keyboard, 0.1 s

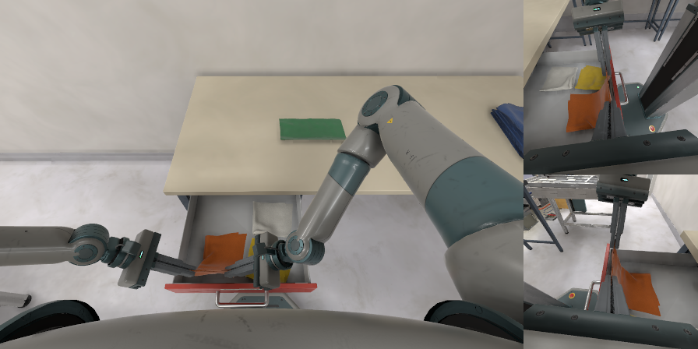R -90 676 128, -73 68 -7, 1 11 99, 3. L -205 669 129, 68 73 -8, 0 -11 -99, 3. Base. Head 0 55. Camera 1511, 0 82 57, 100 0 0

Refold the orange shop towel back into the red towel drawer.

R> d1 f7 w3 x3 L> f6 w3 k1 x3
